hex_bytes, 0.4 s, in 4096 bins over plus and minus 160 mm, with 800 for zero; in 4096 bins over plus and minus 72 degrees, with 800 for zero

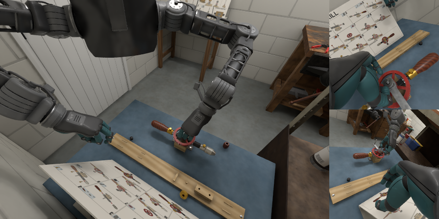R -217 422 257, 0 100 0, 100 0 5, 42, tips 15 18 124, 24 76 125, 6 76 125, -10 40 66. L 94 513 339, -6 99 15, 66 -7 75, 20, tips 17 -23 107, 17 -71 107, 6 -44 74, -10 -40 66. Base. Camera 614, 1 73 68, 100 -1 0

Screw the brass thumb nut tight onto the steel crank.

8008008008008008008ED80080080080080080080080080080080080067C5D575E800800800CC2800800800800800800800800800800800800800800800
